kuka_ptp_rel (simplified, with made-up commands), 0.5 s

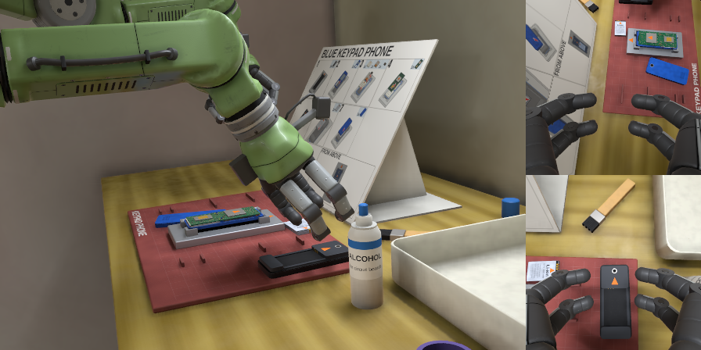R joints -2 -25 61 53 160 70 -107, 569 -188 57, 49 0 -87, -2 -100 -1, 49, tips 18 -33 132, 18 32 132, -18 33 132, -18 -33 131. L joints 13 28 30 35 75 -125 35, 616 188 148, 0 -53 -85, -100 1 0, 38, tips 18 27 130, 18 -27 131, -18 -27 130, -18 27 130. Torso joints 797. Camera 275 -785 275, 34 91 -22, 93 -36 -8

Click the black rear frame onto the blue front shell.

R: PTP_REL {A1 0.18, A2 0.86, A3 -1.31, A4 -0.85, A5 0.36, A6 -1.56, A7 0.24}
R: GRIP(49.3)
L: GRIP(38.2)
